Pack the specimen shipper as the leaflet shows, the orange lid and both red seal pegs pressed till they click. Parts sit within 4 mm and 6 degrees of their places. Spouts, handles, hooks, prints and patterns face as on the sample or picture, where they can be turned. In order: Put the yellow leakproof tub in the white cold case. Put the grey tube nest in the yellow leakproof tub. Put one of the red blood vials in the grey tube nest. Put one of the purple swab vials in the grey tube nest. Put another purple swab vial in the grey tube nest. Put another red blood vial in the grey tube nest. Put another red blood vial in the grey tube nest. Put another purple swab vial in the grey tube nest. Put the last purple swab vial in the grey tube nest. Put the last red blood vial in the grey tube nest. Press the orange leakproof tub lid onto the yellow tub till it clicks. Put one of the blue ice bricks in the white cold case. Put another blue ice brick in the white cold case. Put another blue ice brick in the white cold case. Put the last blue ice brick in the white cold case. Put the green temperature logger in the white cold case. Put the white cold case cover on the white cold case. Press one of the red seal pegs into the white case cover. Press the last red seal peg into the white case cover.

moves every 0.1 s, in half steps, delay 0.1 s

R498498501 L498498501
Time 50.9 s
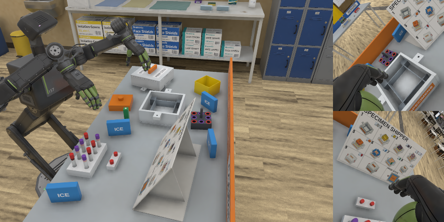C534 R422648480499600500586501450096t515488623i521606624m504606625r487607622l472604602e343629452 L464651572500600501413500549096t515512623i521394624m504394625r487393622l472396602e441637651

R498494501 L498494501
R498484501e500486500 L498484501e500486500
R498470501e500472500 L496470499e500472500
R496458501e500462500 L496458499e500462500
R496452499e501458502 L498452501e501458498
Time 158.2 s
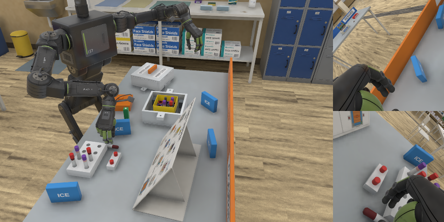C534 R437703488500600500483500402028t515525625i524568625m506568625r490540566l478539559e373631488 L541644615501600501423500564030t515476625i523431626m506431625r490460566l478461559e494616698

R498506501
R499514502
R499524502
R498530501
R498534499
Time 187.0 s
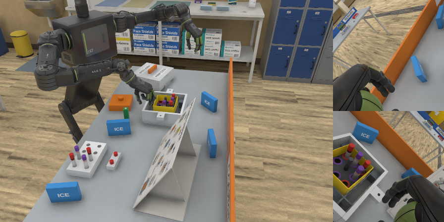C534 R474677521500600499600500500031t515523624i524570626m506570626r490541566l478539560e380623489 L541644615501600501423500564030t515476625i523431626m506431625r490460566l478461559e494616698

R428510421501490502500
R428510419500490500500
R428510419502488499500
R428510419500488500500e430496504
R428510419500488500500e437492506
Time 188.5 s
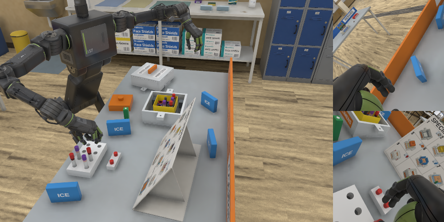C534 R421686462499600502595500530031t515523624i524570626m506570626r490541566l478539560e337625490 L541644615501600501423500564030t515476625i523431626m506431625r490460566l478461559e494616698

R492498494
R496498499500500500500
hold
hold
R501498502
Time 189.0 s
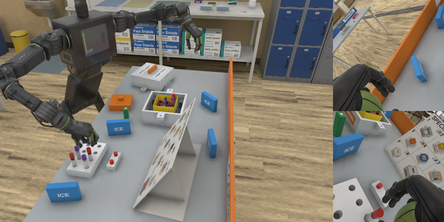C534 R418687459498600501595501532031t515523624i524570626m506570626r490541566l478539560e337625490 L541644615501600501423500564030t515476625i523431626m506431625r490460566l478461559e494616698

hold
R501498504
R503498503
hold
hold
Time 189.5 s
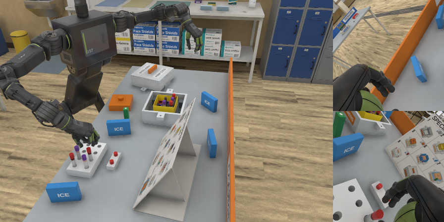C534 R419687459498600501595501532031t515523624i524570626m506570626r490541566l478539560e337625490 L541644615501600501423500564030t515476625i523431626m506431625r490460566l478461559e494616698

R499498502
hold
R497502503
R496506501e500496500
R496514501e502498499
R498522501
R499528502499498498500
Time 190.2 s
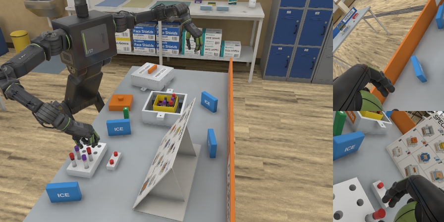C534 R419689459498600501595501532031t515523624i524570626m506570626r490541566l478539560e338625490 L541644615501600501423500564030t515476625i523431626m506431625r490460566l478461559e494616698

R499524502
R498514501t500505500i500493499m500494499
R499506502
R499502502i500494500m500494500
Rt500504500i500496500m500495500
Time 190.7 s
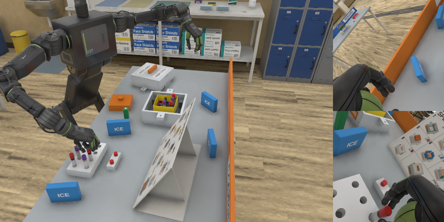C534 R419694459499600501595501533021t515528624i524564625m506565625r490541566l478539560e338627490 L541644615501600501423500564030t515476625i523431626m506431625r490460566l478461559e494616698

Rt500504500i500496500m500495500
Rt500504500i500495500m500495500
Rt500504500i500495500m500495500
Rt500499500i500495500m500500499
Ri500495500m500501500
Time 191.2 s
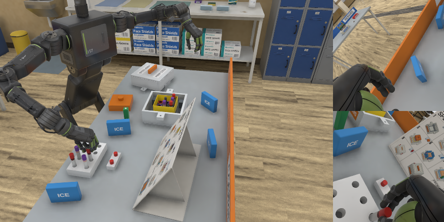C534 R419694459499600501595501533012t515531625i524558626m506559626r490541566l478539560e338627490 L541644615501600501423500564030t515476625i523431626m506431625r490460566l478461559e494616698

Rt500504499i499499499m500498499
Rt501510498i499499499m500495499r500500499l501500499
Rt501509498r500500497l501500497
Ri499498499
R496498501t500508498i499497499m500495498r500500497
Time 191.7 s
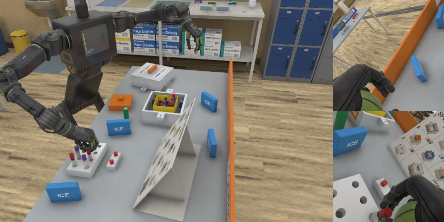C534 R419694459499600501595501533011t516532624i524557625m507559626r490541564l479539558e338627490 L541644615501600501423500564030t515476625i523431626m506431625r490460566l478461559e494616698

Rt500509498i499496499r500500497l500500498
Rl501500498
Rr500500497l501501498
Rm499494498l501501498
Rr500501497l500500498
R498492501
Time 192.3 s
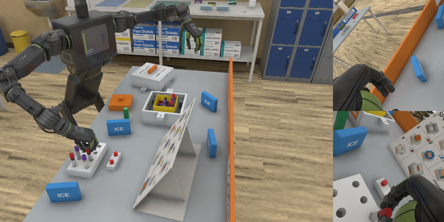C534 R418694459499600501595501533010t516532625i523556625m506559626r490541559l479540554e338627490 L541644615501600501423500564030t515476625i523431626m506431625r490460566l478461559e494616698

R498482501l500501498
R498466501
R501452502r499501499l500501499
R505440509l500501499
R511432517498498501500r500501499
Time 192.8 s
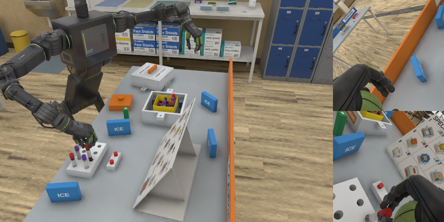C534 R419686459499600501595501532010t516532625i523556625m506558626r490542557l479541552e337625490 L541644615501600501423500564030t515476625i523431626m506431625r490460566l478461559e494616698

R525434536499494502500r500501499
R542436558501490502500
R556450575500488500500e526482490
R563462584500488500500
R566474587500486500500
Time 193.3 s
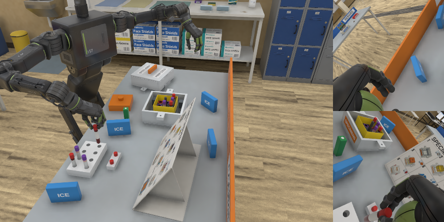C534 R429671473498600500592502539010t516532625i523556625m506558626r490543556l478542551e339621489 L541644615501600501423500564030t515476625i523431626m506431625r490460566l478461559e494616698

R566480587500486500500
R566482587500486500500
R564484587499486498500
R564484587499486498500e565494493
R564484587500486500500e570492496
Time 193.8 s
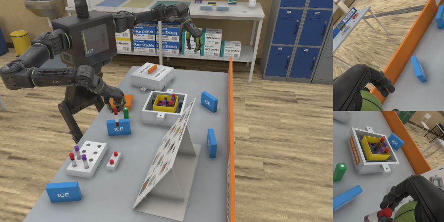C534 R447667496498600499586502551010t516532625i523556625m506558626r490543556l478542551e352620487 L541644615501600501423500564030t515476625i523431626m506431625r490460566l478461559e494616698

R566484589500486500500t499509497i500497499m500494497e579494499
R566486587500486500500e585492504
R565486585499486498500
R566484587498486499500
R563486586498486499500
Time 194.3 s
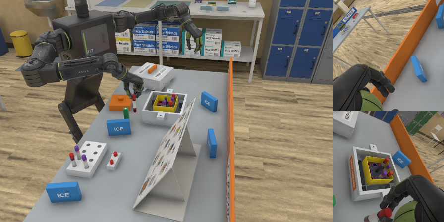C534 R466663519498600498579502562010t515532624i524556625m506558626r490543556l478542551e373618487 L541644615501600501423500564030t515476625i523431626m506431625r490460566l478461559e494616698

R564488587500486500500
R563496586500486500500e591492533
R563504586499486498500t500510497
R556526575499488498500t500511497i499497499m500493497
R547548565499490498500
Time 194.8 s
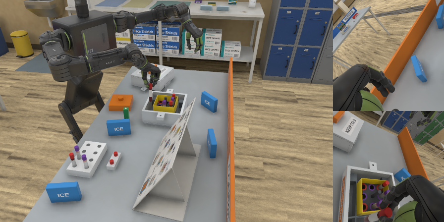C534 R484663542498600497570503572010t515532624i524556625m506559626r490543556l478542551e397616495 L541644615501600501423500564030t515476625i523431626m506431625r490460566l478461559e494616698

R528560540499494498500i499496499
R509560516
R498548501
R496530499e503512503
R496512499
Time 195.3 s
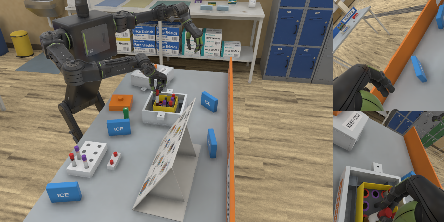C534 R489677549499600497567503574010t515532624i524556626m507559626r490543556l478542551e406625501 L541644615501600501423500564030t515476625i523431626m506431625r490460566l478461559e494616698

Rt501512497m499492496
hold
hold
hold
hold
hold
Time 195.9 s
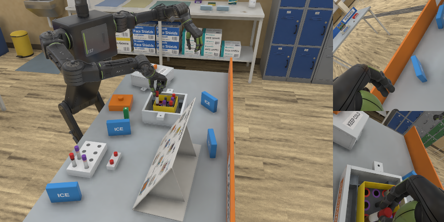C534 R489678549499600497567503574010t515532624i524556626m506558625r490543556l478542551e406625501 L541644615501600501423500564030t515476625i523431626m506431625r490460566l478461559e494616698

R495498497
hold
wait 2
R498500501
R498502501502498499500
R498504501
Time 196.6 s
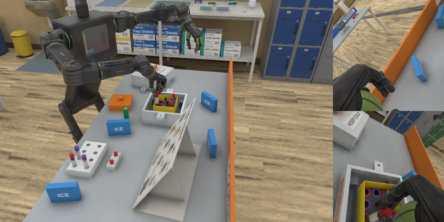C534 R489678549499600497567503574010t515532624i524556626m506558625r490543556l478542551e406625500 L541644615501600501423500564030t515476625i523431626m506431625r490460566l478461559e494616698

R498506499504500499500
R498510499
R498510499
R498510501
R496508501
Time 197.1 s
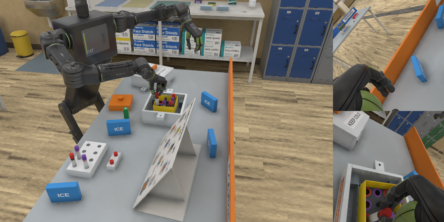C534 R489681549500600499567501575010t515532624i524556626m506558625r490543556l478542551e406627500 L541644615501600501423500564030t515476625i523431626m506431625r490460566l478461559e494616698

hold
hold
R498498499
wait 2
R496504501
R496510501
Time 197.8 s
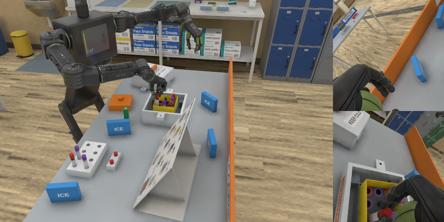C534 R489682549500600499567501575010t515532624i524556626m506558625r490543556l478542551e406628501 L541644615501600501423500564030t515476625i523431626m506431625r490460566l478461559e494616698

R498518499
R498524499
R498526499
R496524501
R498518501
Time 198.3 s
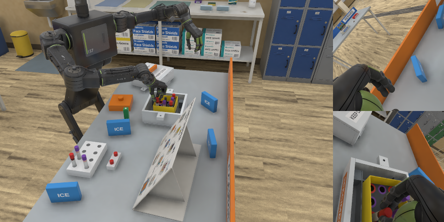C534 R489689549499600499567501575010t515532624i524556626m506558625r490543556l478542551e406631501 L541644615501600501423500564030t515476625i523431626m506431625r490460566l478461559e494616698

R498510499
R498504499
hold
hold
hold
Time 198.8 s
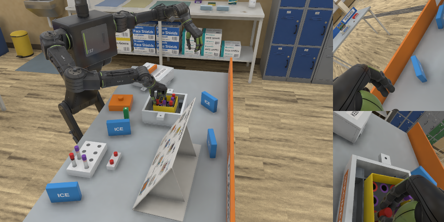C534 R489691549500600499567501575010t515532625i524556626m506558625r490543556l478542551e406633502 L541644615501600501423500564030t515476625i523431626m506431625r490460566l478461559e494616698

Rt501508498i499498499m500495498
R496500501t500502500i500499500m500498500
R496498501t500499500i500501500m500501500
R496496499t500497500i500503500m500503500
R498490499t500495500i500507500m500506500
R498478499t500499500i500505500m500501500r500499502l500499501
R496460499t500493500i500510500m500508500l500500503e503472495
R492442494t500496500i500508500r500498506l500499503
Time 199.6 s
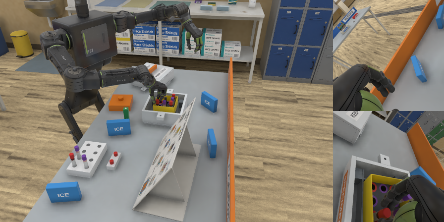C534 R489689549500600499567501575019t515528625i524561626m507563626r490542556l478541551e406632501 L541644615501600501423500564030t515476625i523431626m506431625r490460566l478461559e494616698

R475434478r500499504l501498506
R456438457
R437456435r500500502l500500503
R428478426r500500502l500500502
R422496421r500500502e421498467
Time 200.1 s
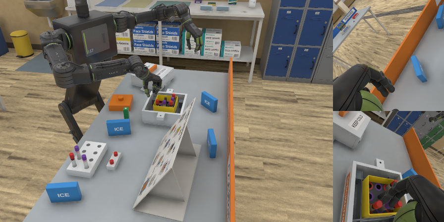C534 R481675541500600499567501574031t515524625i524569626m507570626r490541562l479539558e396624495 L541644615501600501423500564030t515476625i523431626m506431625r490460566l478461559e494616698

R423504423r500500502e419500472
R423510423r500500502e418506478
R423512423501498502500e420508484
R422512421r500500501e424506489
R422514421e425504493
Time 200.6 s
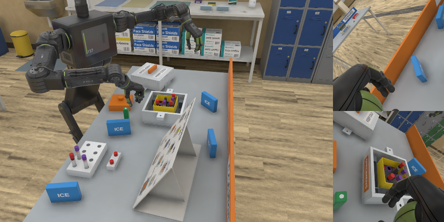C534 R461676520500600499566501575031t515524625i524569626m507570626r490541565l478539559e373625487 L541644615501600501423500564030t515476625i523431626m506431625r490460566l478461559e494616698

R425512422e426500497
R422512421501500502500e435502500
R422512421e440502503
R422514421e441496505
R424512420
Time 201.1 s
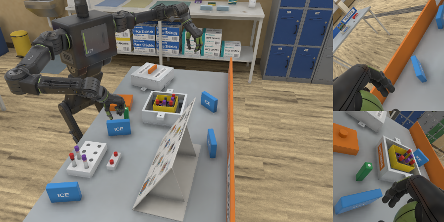C534 R441680499499600500566501575031t515524625i524569626m507570626r490541566l478539559e354626487 L541644615501600501423500564030t515476625i523431626m506431625r490460566l478461559e494616698

R425510422
R425512422
R425514424
R428512426
R428510427
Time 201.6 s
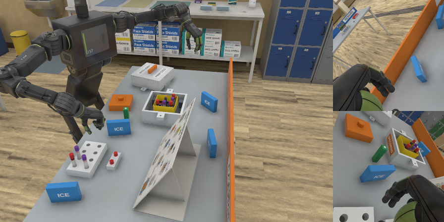C534 R420684477499600500566501575031t515524625i524569626m507570626r490541566l478539559e341625489 L541644615501600501423500564030t515476625i523431626m506431625r490460566l478461559e494616698

R440510439e492496502
R453506454e501494498
R470502469
R480502483501500502500
hold
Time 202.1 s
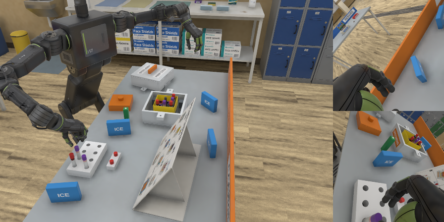C534 R406686463498600500566501575031t515524625i524569626m507570626r490541566l478539559e339625490 L541644615501600501423500564030t515476625i523431626m506431625r490460566l478461559e494616698

hold
R499498502
R498498501
R498500501
R501504502
R501512502
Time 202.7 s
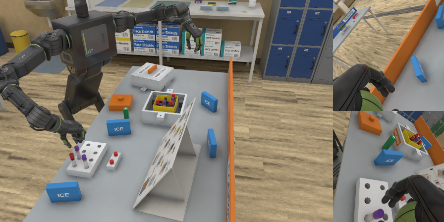C534 R405687461498600501566501575031t515524625i524569626m507570626r490541566l478539559e339625490 L541644615501600501423500564030t515476625i523431626m506431625r490460566l478461559e494616698

R501522502499500498500
R499528502
R499524502
R499516502t500507500i500494500m500494500
R500508500
